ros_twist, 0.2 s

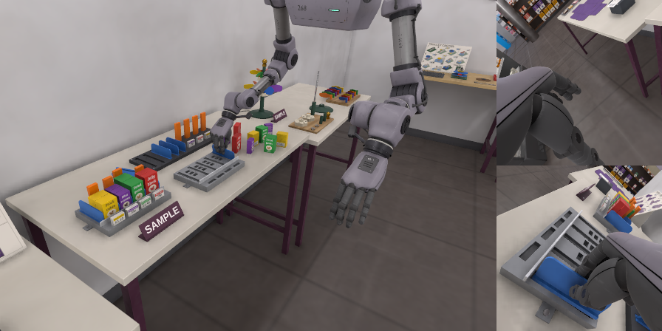R 248 -284 55, 2 0 -100, 98 18 2, 0, tips 15 40 124, 21 53 126, 5 53 125, -12 43 56, -28 40 51. L 487 385 219, 0 0 -100, -100 0 0, 96, tips 15 12 123, 26 -105 124, 5 -106 125, -16 -106 122, -40 -102 103. Base. Camera 1128 608 660, -67 -57 -47, -66 75 4

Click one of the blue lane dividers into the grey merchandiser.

right_twist: {linear: {x: -0.008, y: -0.007, z: -0.007}, angular: {x: 0.03, y: -0.19, z: -0.04}}
right_gripper: {position: 0.000}
right_thumb: {thumb_x: 0.000, thumb_y: 0.000, thumb_z: 0.000}
right_index: {index_x: 0.000, index_y: 0.000, index_z: 0.000}
right_middle: {middle_x: 0.000, middle_y: 0.000, middle_z: 0.000}
right_ring: {ring_x: 0.000, ring_y: 0.000, ring_z: 0.000}
right_little: {little_x: 0.000, little_y: 0.000, little_z: 0.000}
left_twist: {linear: {x: 0.000, y: 0.000, z: 0.000}, angular: {x: 0.00, y: 0.00, z: 0.00}}
left_gripper: {position: 0.096}
left_thumb: {thumb_x: 0.000, thumb_y: 0.000, thumb_z: 0.000}
left_index: {index_x: 0.000, index_y: 0.000, index_z: 0.000}
left_middle: {middle_x: 0.000, middle_y: 0.000, middle_z: 0.000}
left_ring: {ring_x: 0.000, ring_y: 0.000, ring_z: 0.000}
left_little: {little_x: 0.000, little_y: 0.000, little_z: 0.000}
cmd_vel: {linear: {x: 0.000, y: 0.000}, angular: {z: 0.00}}
